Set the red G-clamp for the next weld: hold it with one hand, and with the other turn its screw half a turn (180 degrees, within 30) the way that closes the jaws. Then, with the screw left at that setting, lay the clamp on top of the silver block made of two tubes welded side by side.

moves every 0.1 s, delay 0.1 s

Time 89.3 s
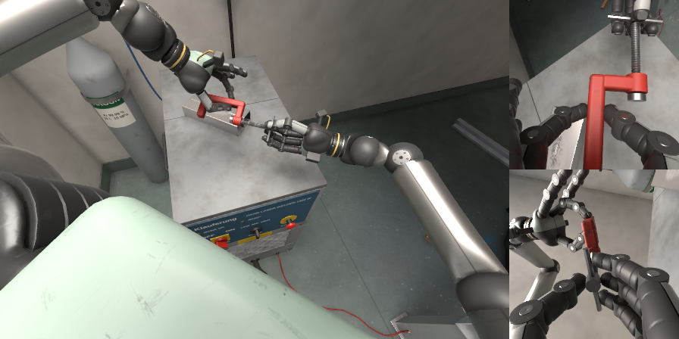C556 R510598345404494526501597526013t500483645i523508647m500514647r477509647e601605251 L484590363558580513474534410011t500517644i523420645m500488646r477415642e381544310

R500499497452497513500t500521491i500493496m500491497r500490495
R500499497451497513500t500528486i500490494m500487495r500485492e483510502
R500499497451497514500t500525488i500492496r500484492
R500499497451497514500m500487494r500483492 Lt500475487i500500499m500533480
R501499497451497513500
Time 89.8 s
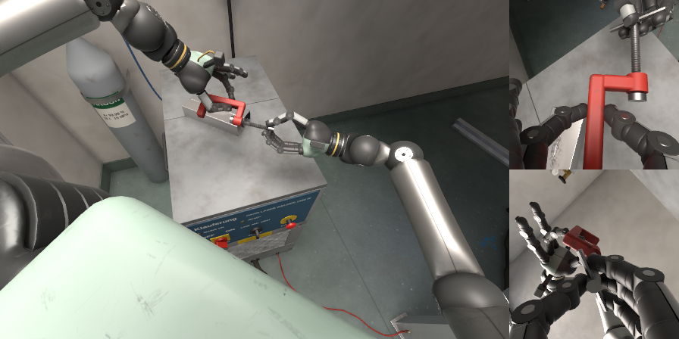C556 R510597345404494526479575437008t500487644i523502644m500512646r477509647e594610251 L485591363558580513474534410011t500517644i523420645m500488646r477415642e382544311

R501499497452497513500m500486494
R501499497451497514500r500485493 Li500502501
R501499497451497513500
R501499497450496514500e493500504
R502499497451496514500e497498503
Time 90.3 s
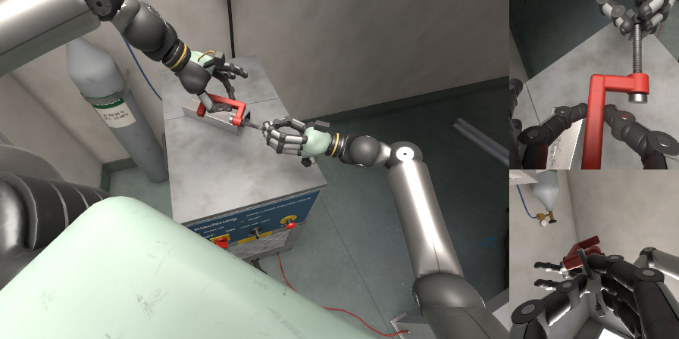C556 R510597345404495526474489404008t500487644i523502644m500512646r477509647e587613252 L485591363558580513473534410011t500517644i523421645m500488646r477415642e382544311

R502499498452497513500e501498502
R502498498451497513500
R502498498451497514500e501498502
R502499498453497514500e504497501
R502499498462498511500e505497501
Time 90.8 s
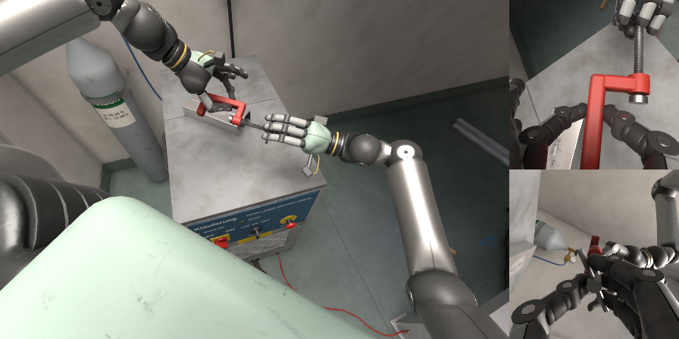C556 R510597345404495526490417445008t500487644i523502644m500512646r477509647e585613253 L485590363558580513473534410011t500516644i523422645m500487646r477415642e382544311

R502499498473498508500
R502498497485499505500
hold
hold
R503499498
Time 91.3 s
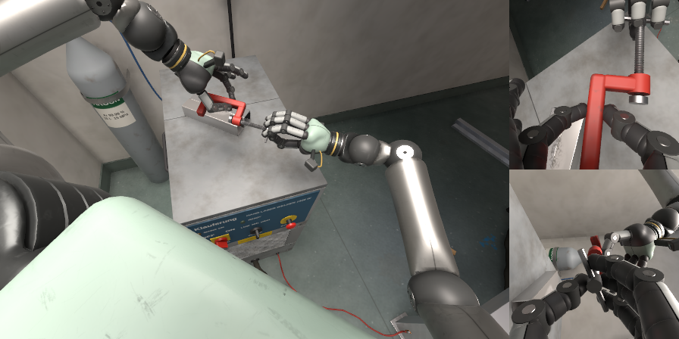C556 R509597345403494525505400495008t500487644i523502644m500513646r477509647e586613253 L485590363558580513473534410011t500516644i523422645m500487646r477415642e382544311

Rt500516493i500495498m500489496r500488495
Rt500506498i500498499m500496499r500496498
R504499498t500499500i500501500m500501500r500501500
hold
R503499497i500501500
R507499496t500500499i500501499m500501499r500499499
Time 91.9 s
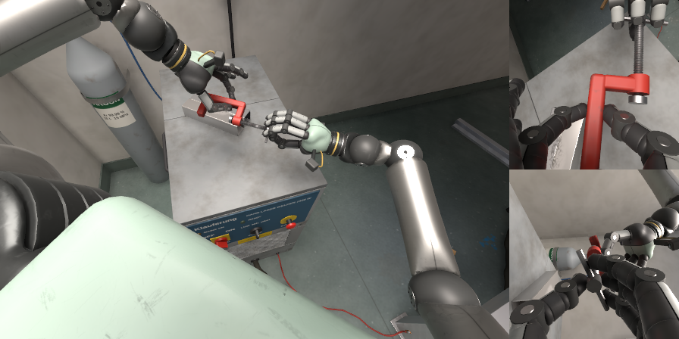C556 R510597345403494525505400495012t500485645i523503644m500514646r477512648e586613253 L485590363559580513473534410011t500516644i523422645m500487646r477415642e382544311

R513499495t500498499i500503500m500503500r500501499 L498497500
R523500492t500494499i500510501m500507500r500506498e520494493 L494499509499497500500
R532500489t500489499i500517502m500510500r500510497e527493489 L489501519496493499500
R539500486t500487500i500518502m500512500r500513499e528493486 L486504528494490499500
R541500483t500487500i500518501m500513500r500513500e531491483 L483507534494489500500
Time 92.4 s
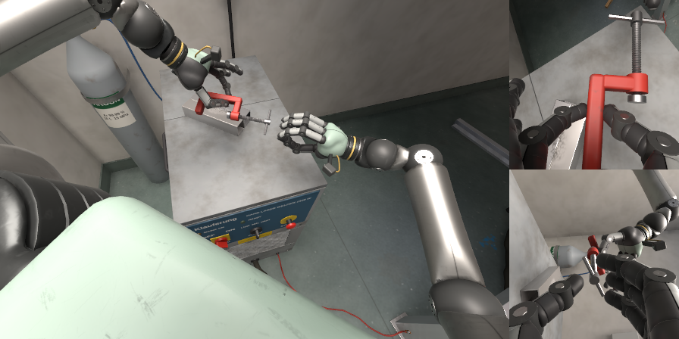C556 R519597342404494526505400495023t500480644i523511645m500520646r477517646e593612249 L482591368558580514478532408011t500516644i523422645m500487646r477415642e382544311

R539499482t500488501i500516501m500512501r500511501e529490483 L480509538493488500500
R534500484t500493501m500507501e522492486 L480511538492487500500
R526499487m500503500e518492490 L480514538492487500500
R519499490t500499500e516491492 L481516537493487500500
R510499494m500499500e510492496 L481519537493486500500
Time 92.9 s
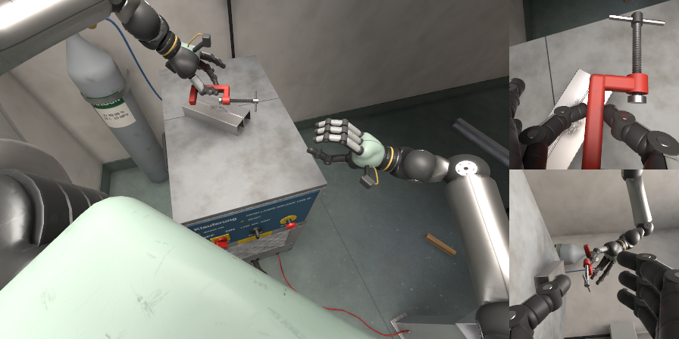C556 R539598334403494526505400495050t500466645i523532647m500534647r477532647e607608240 L471599391555582516503517401011t500516644i523422645m500487646r477415642e387543317

Re504496500 L481522535493486500500
L483525532493487499500e519499517
L484529529493487499500e519501517
R501499498 L489529522494488500500
L492529514495491501500
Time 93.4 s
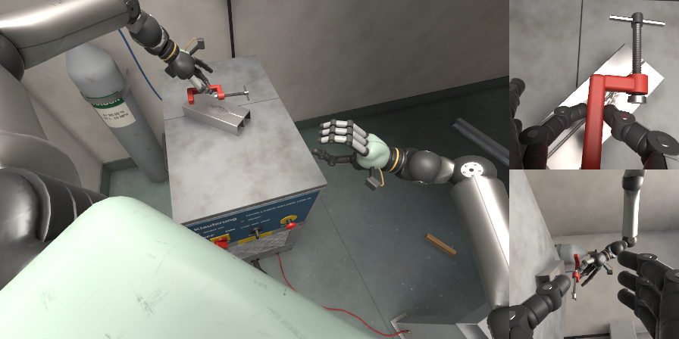C556 R541598333403494525505400495050t500466645i523533647m500533647r477532647e610606238 L461614410552584517527503404011t500516644i523422645m500487646r477415642e396542325

L496523506498495500500
L498517501
L499507499
L500499498500500500500
hold
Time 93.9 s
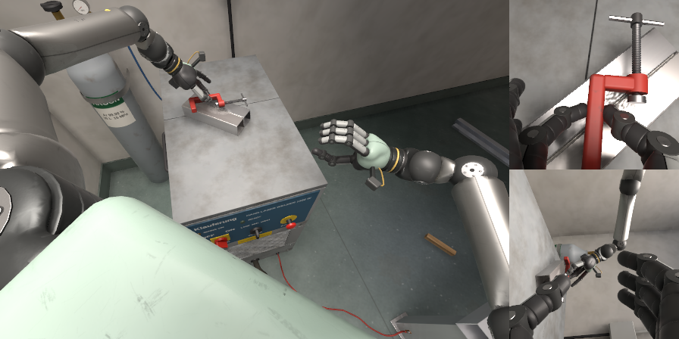C556 R541598333403494525505400495050t500466645i523533647m500533647r477532647e610606238 L460625413551584518534500406011t500516644i523422645m500487646r477415642e400546329

hold
hold
hold
hold
L500496497
